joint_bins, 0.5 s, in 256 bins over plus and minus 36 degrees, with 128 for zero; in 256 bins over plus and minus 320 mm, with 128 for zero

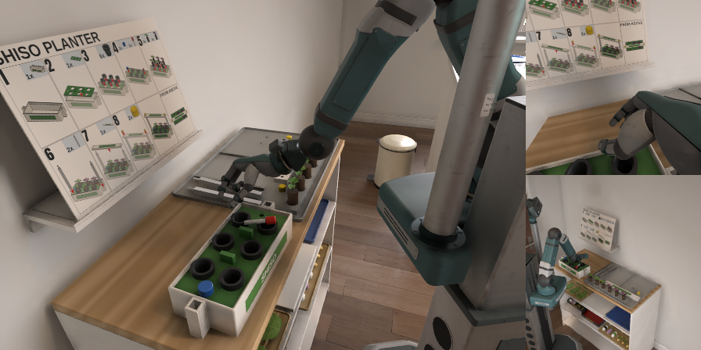R joints -76 23 132 -32 62, 161 540 999, -38 64 -67, 86 51 0, 17, tips 15 24 124, 15 69 125, 6 44 74. Torso joints 649. Base. Camera -498 519 1438, 86 -8 -51, -12 -99 -4

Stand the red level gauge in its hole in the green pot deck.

129 128 127 129 128 45 128 128 128 128 128 128 128 128 128 128 73 135 77
